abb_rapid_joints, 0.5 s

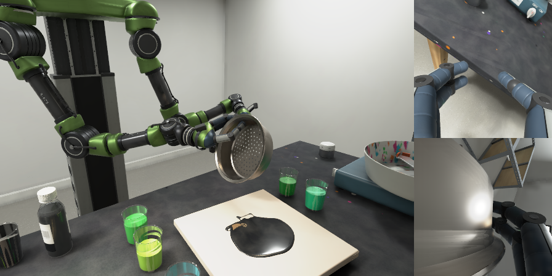R joints -45 21 84 -67 -34 5, 630 269 238, 61 72 34, -78 47 42, 0, tips 0 -4 143, 12 14 145, -12 6 146. L joints 78 13 95 80 -108 55, 382 644 79, 78 15 -61, 41 -86 32, 42, tips 0 30 146, 12 -29 147, -12 -29 147. Torso joints 539. Camera 1153 -252 436, -76 57 -31, 60 80 -1
T_ROB_R: MoveAbsJ [-45.4,20.5,84.0,-66.6,-34.2,5.3], vmax, fine, tool0;
T_ROB_R: g_MoveTo 0.0;
T_ROB_R: Set_thumb [0.0,-4.3,143.0];
T_ROB_R: Set_index [11.5,14.2,145.4];
T_ROB_R: Set_middle [-11.5,5.8,146.0];
T_ROB_L: MoveAbsJ [77.8,13.2,94.6,79.6,-108.2,55.0], vmax, fine, tool0;
T_ROB_L: g_MoveTo 42.3;
T_ROB_L: Set_thumb [0.0,30.4,145.7];
T_ROB_L: Set_index [11.5,-29.0,146.6];
T_ROB_L: Set_middle [-11.5,-29.0,146.6];
Set_torso [539.0];

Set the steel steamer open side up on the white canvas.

T_ROB_R: MoveAbsJ [-40.7,22.6,83.2,-62.2,-36.2,-23.3], vmax, fine, tool0;
T_ROB_R: g_MoveTo 0.5;
T_ROB_R: Set_thumb [0.0,11.7,135.0];
T_ROB_R: Set_index [11.5,-1.7,138.4];
T_ROB_R: Set_middle [-11.5,-19.5,130.1];
T_ROB_L: g_MoveTo 42.8;
T_ROB_L: Set_thumb [0.0,30.1,145.1];
T_ROB_L: Set_index [11.5,-28.6,146.9];
T_ROB_L: Set_middle [-11.5,-28.6,146.9];
